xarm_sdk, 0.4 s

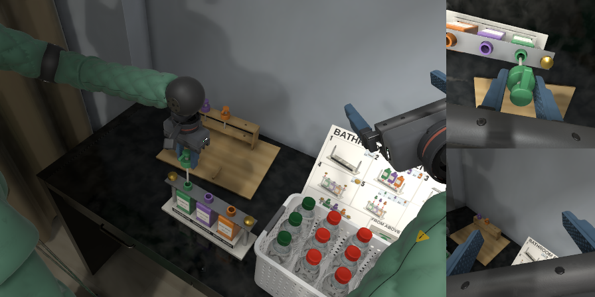R 582 -511 630, 71 67 -21, 68 -59 43, 110. L 543 -123 242, 0 0 -100, -13 99 1, 35. Base. Camera 129 -574 896, 55 44 -71, 66 -75 5
right.set_servo_cartesian([581.6, -510.7, 629.8, 116.1, -61.2, 110.1])
right.set_gripper_position(850)
left.set_servo_cartesian([543.2, -123.4, 241.8, 179.7, -0.2, -172.6])
left.set_gripper_position(268)
base.move(0.0, 0.0, 0.0)

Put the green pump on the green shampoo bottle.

right.set_servo_cartesian([581.9, -510.8, 629.6, 116.1, -61.2, 110.1])
left.set_servo_cartesian([543.2, -123.2, 196.3, 179.6, -0.2, -172.6])
left.set_gripper_position(190)
base.move(0.0, -0.1, 0.0)
